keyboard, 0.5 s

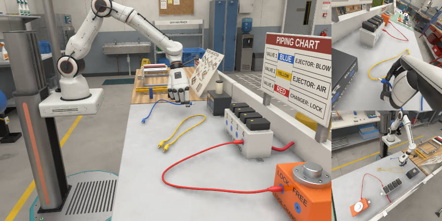R 101 404 1197, 19 97 13, -6 14 -99, 0, tips 25 52 154, 27 80 156, 9 64 89, -14 61 79, -31 60 72. Base. Camera 460, -1 34 94, 100 3 0

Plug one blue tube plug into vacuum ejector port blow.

> d11 f13 w1 i1 q7
